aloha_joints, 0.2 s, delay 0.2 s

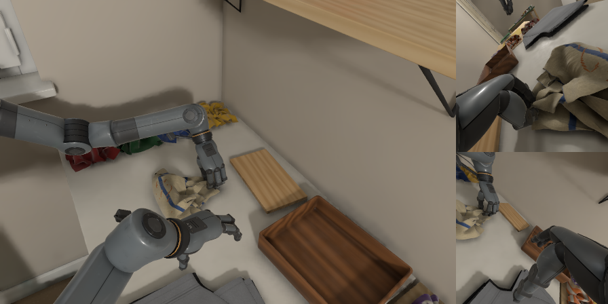R joints 56 92 -74 138 32 -42 70, 522 -173 165, 17 6 -98, 93 33 18, 96, tips 18 -13 122, 29 105 124, 6 107 124, -18 107 121. L joints 39 20 -13 70 62 -84 -61, 639 140 15, 1 -3 -100, -17 98 -3, 9, tips 18 -38 120, 25 -61 123, 6 -65 123, -14 -64 121. Torso joints 615. Camera 405 -538 740, 31 70 -64, 92 -38 3
[0.678, 0.346, -0.234, 1.225, 1.082, -1.472, -1.064, 0.09, 0.018, -0.038, 0.120, 0.025, -0.061, 0.123, 0.006, -0.065, 0.123, -0.014, -0.064, 0.121, 0.970, 1.600, -1.289, 2.415, 0.557, -0.731, 1.227, 1.00, 0.018, -0.013, 0.122, 0.029, 0.105, 0.124, 0.006, 0.107, 0.124, -0.018, 0.107, 0.121, 0.615]

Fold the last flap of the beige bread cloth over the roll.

[0.674, 0.346, -0.233, 1.214, 1.084, -1.465, -1.078, 0.00, 0.018, -0.043, 0.120, 0.025, -0.056, 0.123, 0.006, -0.061, 0.123, -0.014, -0.059, 0.121, 0.972, 1.597, -1.290, 2.412, 0.560, -0.732, 1.224, 1.00, 0.017, -0.013, 0.122, 0.029, 0.107, 0.124, 0.006, 0.107, 0.124, -0.018, 0.107, 0.121, 0.615]
